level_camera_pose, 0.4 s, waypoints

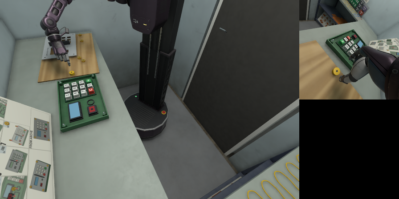R -451 545 723, -1 100 -1, 55 -1 -83, 38, tips 12 5 105, 12 74 106, 5 37 62, -8 34 55, -18 33 50. Base. Camera 1501, 5 77 64, 100 -7 0
R387636431499600499555499417038t500500500i500500500m500500500r500500500l500500500 B500500500

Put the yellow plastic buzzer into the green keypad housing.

R387637429500600500556500417038 B499500501
